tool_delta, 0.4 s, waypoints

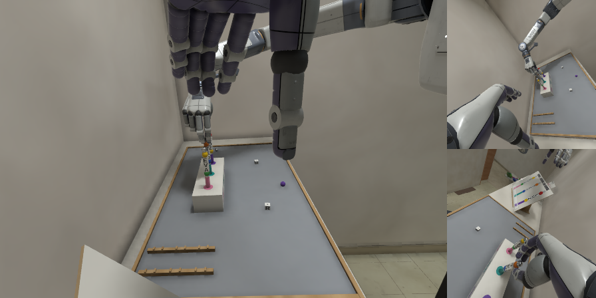R -64 218 614, 0 100 0, -5 0 -100, 20, tips 15 30 124, 23 64 125, 6 64 125, -10 40 66, -21 39 59. L 16 45 198, -11 97 23, 39 26 -88, 96, tips 15 12 123, 21 -106 124, 4 -106 125, -13 -107 122, -28 -104 102. Base. Camera 408, -3 39 92, 100 7 0

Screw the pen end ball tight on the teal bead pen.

R499501500500500400499t500500500m500501500l500500500 L500500500500500500500 B500500500
